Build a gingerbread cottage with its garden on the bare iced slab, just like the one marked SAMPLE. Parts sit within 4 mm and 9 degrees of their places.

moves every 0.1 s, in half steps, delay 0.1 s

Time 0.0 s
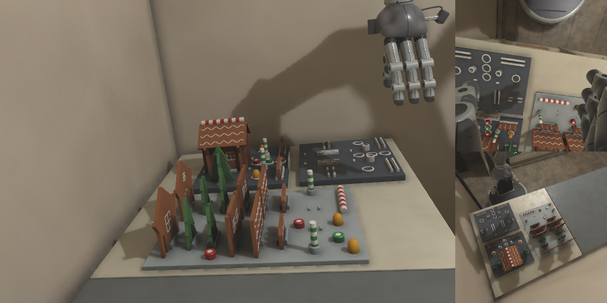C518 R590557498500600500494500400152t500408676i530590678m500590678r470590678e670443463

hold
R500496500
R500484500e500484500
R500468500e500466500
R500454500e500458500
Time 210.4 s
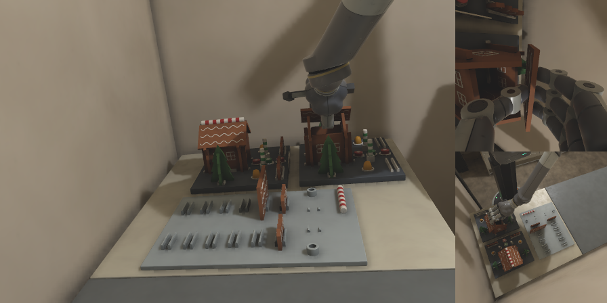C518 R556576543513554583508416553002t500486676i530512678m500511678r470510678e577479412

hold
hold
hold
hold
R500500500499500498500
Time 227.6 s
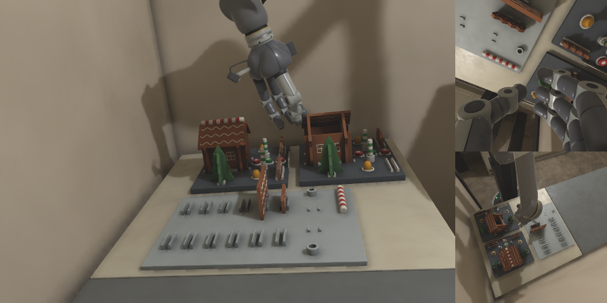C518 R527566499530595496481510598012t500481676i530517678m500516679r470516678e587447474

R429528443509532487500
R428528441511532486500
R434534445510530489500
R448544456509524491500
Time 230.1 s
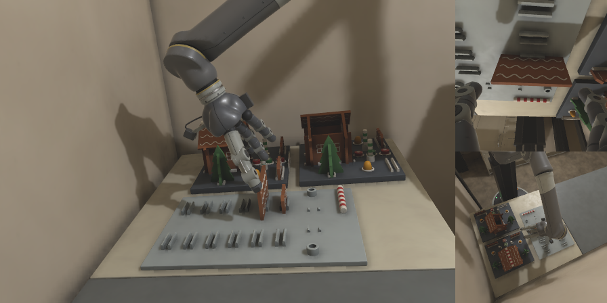C518 R506588481542591494517499599149t500412676i530624657m500585679r470625657e565484465

R503544501t500501500i500500499m500499500r500501500
R500538500t500505502i500497502m500492502r500497502
R499526498t500508502i500494505m500487503r500495505
R500516500t500500499i500503497m500501500r500500499
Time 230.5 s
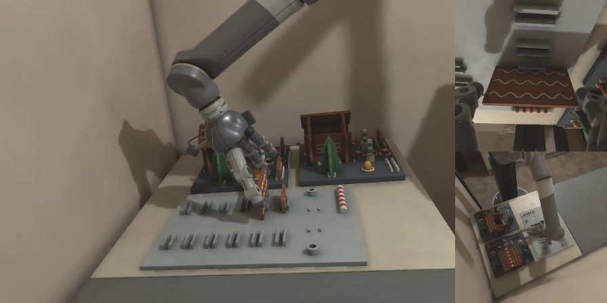C518 R506597481542590494517499599138t500416677i530618663m500578680r470620661e563490466

Rt500503500i500504496m500497500r500502498
Rt500496498i500504496m500509497r500505495
Ri500503497
Rm500506498
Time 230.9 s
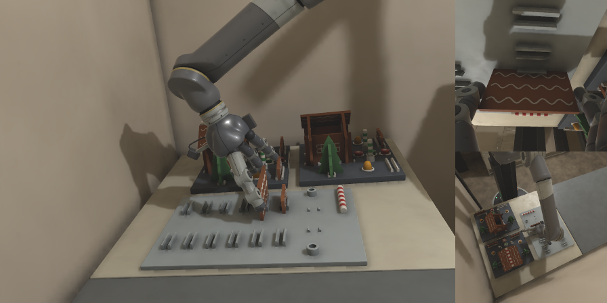C518 R506598481542591494517499599142t500416677i530616664m500581679r470623658e563491466

Rt500508499i500509493m500495499
Rt500513500m500489500
Rm500489500
Rt500499500m500499500
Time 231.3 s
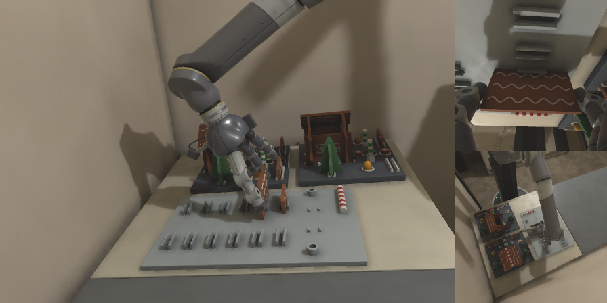C518 R506598481542591494517499599129t500424676i530622660m500576678r470624657e563491466

Rt500501501i500500499m500493502r500497503
Rt500506502i500495504m500486503r500494505
R500494500t500510502i500491507m500484503r500493506
R500480500t500512502i500492506m500484502r500492506
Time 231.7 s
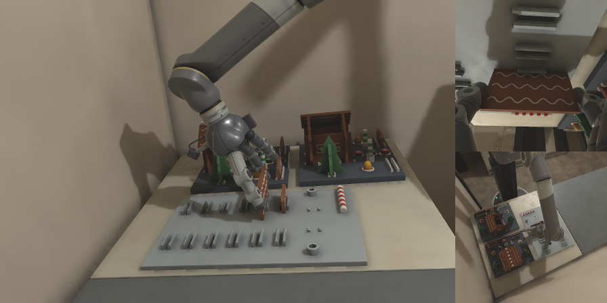C518 R506598481542591494517499599127t500423676i530615665m500573679r470620661e563490466

R504464503498498501500t500513501i500495504r500492506
R508450507496494502500i500498501r500492506
R515450517491488504500m500484501r500492505
R526460527486480509500t500511502m500483502r500492505
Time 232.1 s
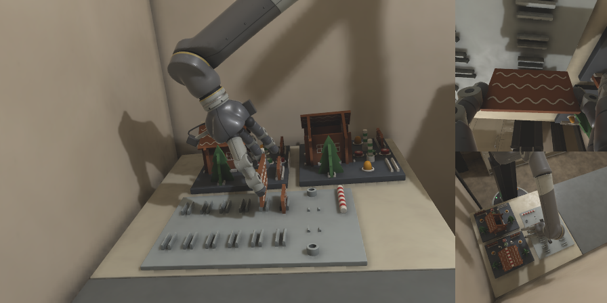C518 R507589482541591493514501599127t500424676i530607671m500574679r470612667e564485466

R535468537482476513500t500510502i500502498m500482502r500492505
R537472540482474513500r500492505
R537476540482472513500r500492504
R537478540483472515500r500492504
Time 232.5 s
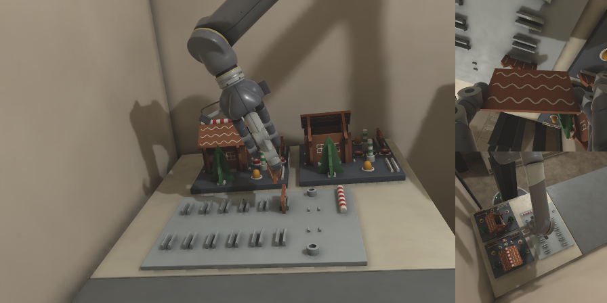C518 R514583490534593488494515599127t500424676i530602674m500574679r470602673e571470472

R536478538483472515500
R537478540483472515500m500483502r500496502e542456547
R537478540485472516500e545460548
R537478540485472516500e544464541
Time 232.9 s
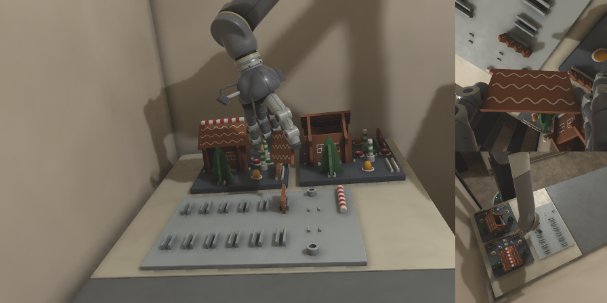C518 R522578499526595482470526592127t500424676i530602674m500574679r470596676e580459482

R538480538485472516500
R536480538485472516500
R537482540486472518500
R537482540486472518500
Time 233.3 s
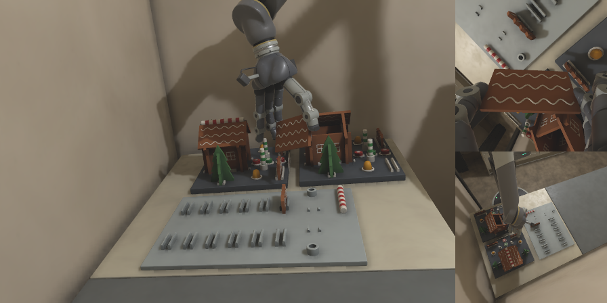C518 R530574508518595476446530579127t500424676i530602674m500574679r470595676e589451491

R537482540489472519500
R537484540489472519500
R536486538489472519500
R537488540490472520500
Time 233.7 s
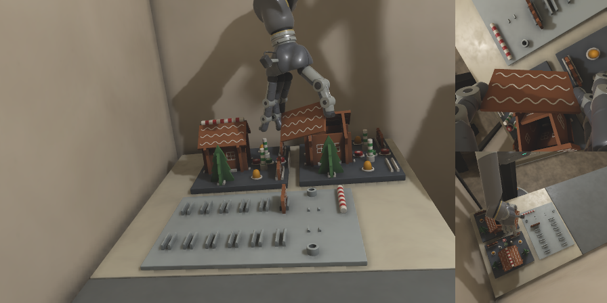C518 R538570517509595470424526560127t500424676i530602674m500574679r470595676e602445501

R537488540492472519500
R536488538492472519500
R536488538491472522500
R537488540492472521500
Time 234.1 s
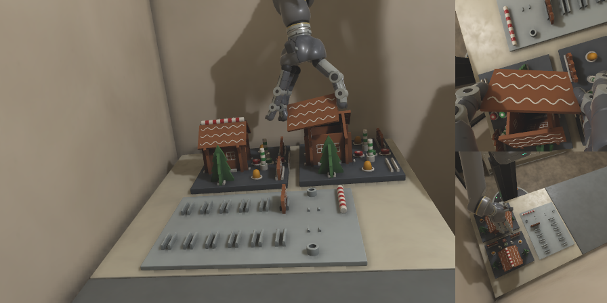C518 R546567526501593464409516539127t500424676i530602674m500574679r470595676e612443508

R538492539492472521500
R538500538492472521500
R531520534495478518500
R519546522497486512500
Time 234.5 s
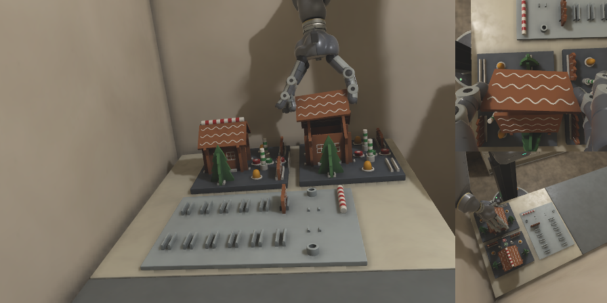C518 R553567534495591460402503521127t500424676i530602674m500574679r470595676e619443514

R509558509
R501546502
R500526500500500500500
R502510499
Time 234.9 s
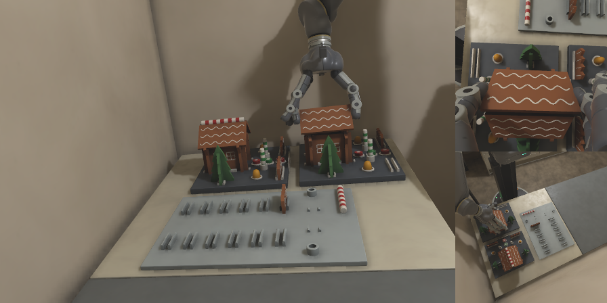C518 R555578536493590458401500517127t500424676i530602674m500574679r470595676e619449521

hold
hold
hold
R500500500501500502500
R500502500
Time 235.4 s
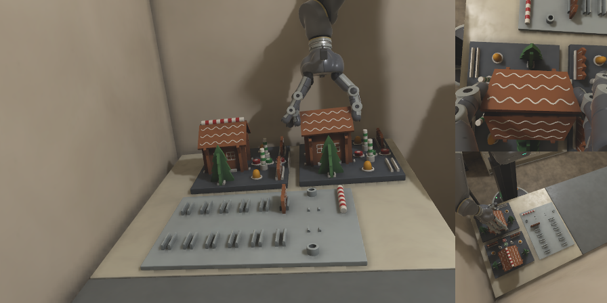C518 R555578536492591458401499517127t500424676i530602674m500574679r470595676e619449521

R502504499502498499500
R500508500
R500510500
R501508502
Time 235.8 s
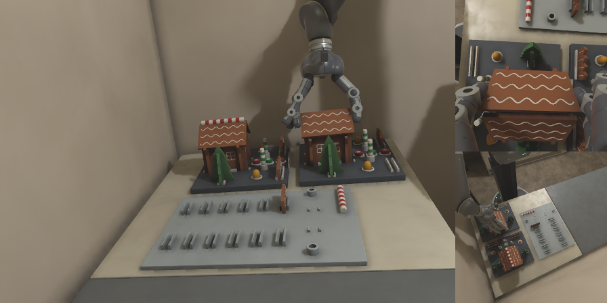C518 R555580536493591459401500516127t500424676i530602674m500574679r470595676e619450521

R501506502501500502500
R501506502
R500504500
R499504498
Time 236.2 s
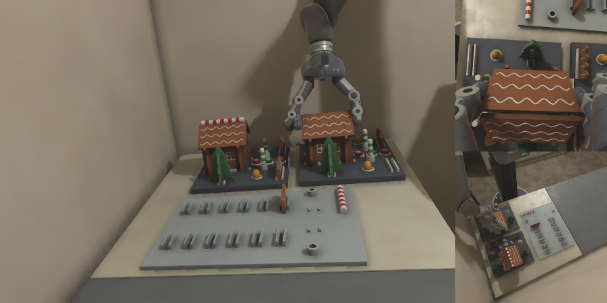C518 R555581536492591459401499516127t500424676i530602674m500574679r470595676e619451522

hold
hold
Rt500509502i500506497m500486502
Rt500503501i500502499m500495501
Rt500499500i500499500m500501500
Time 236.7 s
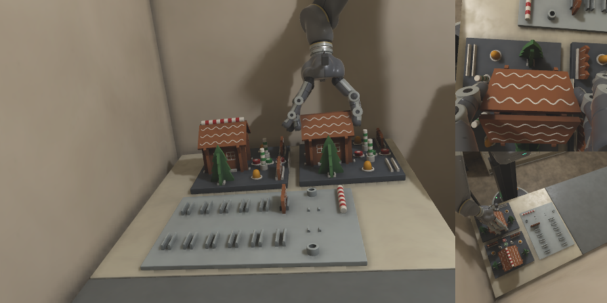C518 R555582536492591459401499516127t500424676i530604673m500574679r470595676e618451522

Rt500498500i500497502m500502500
Rt500497500m500503500
Rt500496500i500497502m500504500
Rt500493500i500510494m500508500r500513493
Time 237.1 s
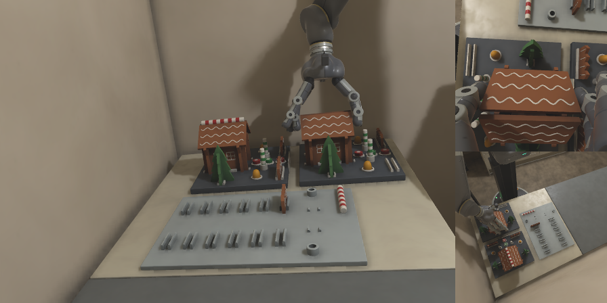C518 R555582536492591459401499516133t500421676i530603674m500577679r470595676e618451522

Rt500494500i500514491m500507500r500520489
Rt500495500i500519486m500505500r500522486
Rt500497500r500517488
Ri500509492r500511491
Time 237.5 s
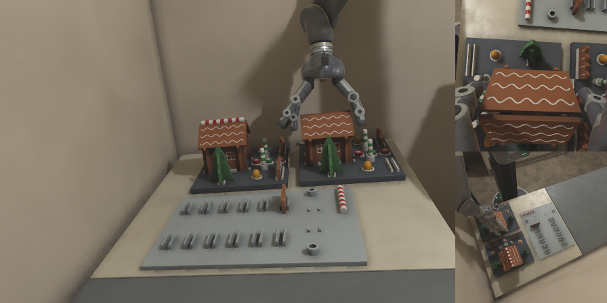C518 R555582536492591459401499516148t500414676i530618663m500585678r470617663e618451522

Rt500499500i500506495r500507494
Ri500504496r500504497
hold
R500498500r500501499
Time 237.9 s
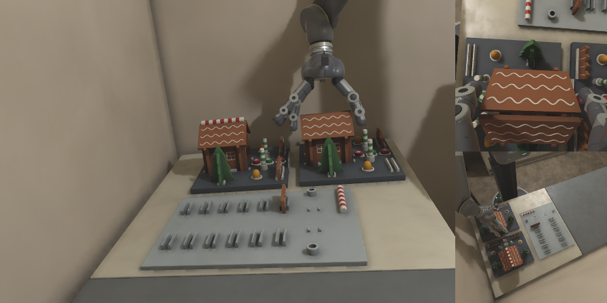C518 R555582536492591459401499516149t500413676i530624658m500585678r470624657e618451522

R500488500
R500472500i500503497
R501450497i500503497
R500434496i500503497
